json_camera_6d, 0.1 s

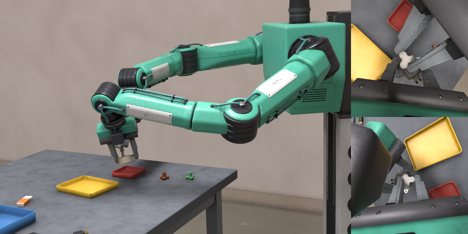R -161 79 1711, -13 94 -30, -63 16 76, 24. L -146 116 1696, 21 81 55, 98 -21 -6, 49. Camera 1381, -5 -98 -19
{"right": {"position": [-0.161, 0.079, 1.711], "rotation": [-0.764, -0.288, -0.578, -0.633, 0.159, 0.757], "gripper": 0.024}, "left": {"position": [-0.146, 0.116, 1.696], "rotation": [-0.071, -0.544, 0.836, 0.975, -0.214, -0.056], "gripper": 0.049}}

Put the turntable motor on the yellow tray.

{"right": {"position": [-0.159, 0.085, 1.711], "rotation": [-0.764, -0.286, -0.579, -0.633, 0.157, 0.758], "gripper": 0.000}, "left": {"position": [-0.146, 0.115, 1.696], "rotation": [-0.072, -0.544, 0.836, 0.975, -0.214, -0.056], "gripper": 0.039}}
